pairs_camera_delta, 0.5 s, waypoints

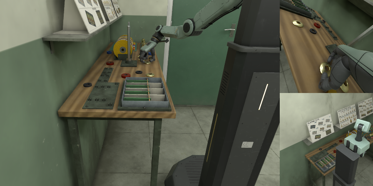R 56 -233 1449, -4 91 42, -86 18 -47, 28, tips 22 24 129, 22 89 130, 8 52 89, -14 48 79. Base. Camera 407, 2 -90 -43

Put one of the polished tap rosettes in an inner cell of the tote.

position x=+0 y=+0 z=+0 grip=-7 thumb thumb_x=+0 thumb_y=+1 thumb_z=+0 index index_x=+1 index_y=-9 index_z=+0 middle middle_x=+0 middle_y=+1 middle_z=-1 ring ring_x=+0 ring_y=+0 ring_z=+0 | base forward=+0 left=+0 turn_left=+0.0
